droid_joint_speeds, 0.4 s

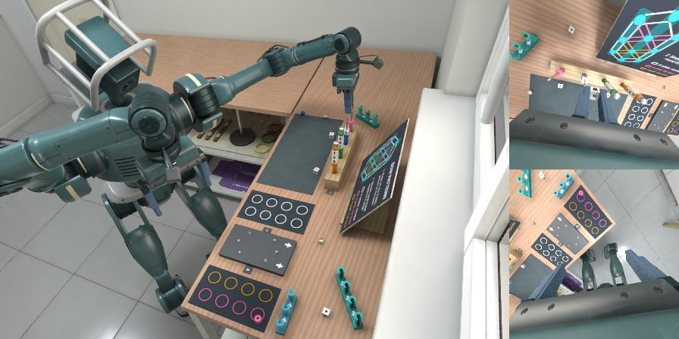R joints 133 13 -101 79 -49 98 -115, 416 -17 1100, 0 0 -100, 0 -100 0, 110. L joints 113 97 -86 90 90 -109 27, 325 587 968, 14 -3 -99, 54 -84 11, 16. Torso joints 272. Base. Camera 955 -133 1638, -63 35 -69, 59 80 -13

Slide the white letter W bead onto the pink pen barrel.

[-0.01, 0.01, 0.00, 0.01, 0.00, -0.01, 0.00, 0.00, 0.20, 0.12, -0.13, -0.47, -0.21, 0.00, -0.72, 1.00, 0.005, 0.000, 0.000, 0.000]
